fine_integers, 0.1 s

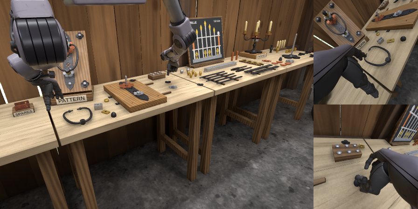R 436 -565 881, 17 19 -97, 70 -71 -2, 12, tips 15 28 109, 23 66 110, 5 43 74, -11 40 66, -27 37 59. L 160 220 974, 0 0 -100, -88 48 0, 96, tips 15 12 123, 26 -105 124, 5 -106 125, -16 -106 122, -40 -102 103. Base. Camera -742 254 1323, 77 -47 -43, -53 -85 -3
43601,-56498,88109,-27833,-11435,-3518,1191,1535,2754,10880,2259,6574,10958,500,4315,7403,-1129,3987,6560,-2699,3737,5949,16006,21999,97356,-16019,27009,-4,9600,1502,1197,12309,2592,-10542,12444,500,-10618,12530,-1611,-10632,12169,-3972,-10202,10319,0,0,0

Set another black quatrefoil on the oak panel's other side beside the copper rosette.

43604,-56449,87460,-27832,-11441,-3514,1241,1540,2696,10884,2294,6577,10955,500,4316,7414,-1151,3985,6570,-2725,3717,5898,16005,21993,97357,-16019,27009,-6,9600,1500,1194,12310,2592,-10540,12445,500,-10616,12531,-1612,-10632,12169,-3972,-10200,10319,-9,-12,0
